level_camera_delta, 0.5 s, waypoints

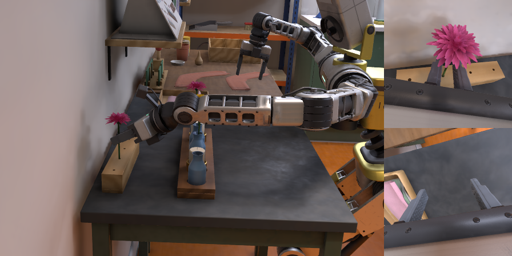R 239 440 1895, -17 98 1, 98 17 -2, 80. L -169 446 1165, -81 50 31, 36 0 93, 20. Base. Camera 1352, 1 33 94, 100 -3 0

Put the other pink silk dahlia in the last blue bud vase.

L500500500500500500494
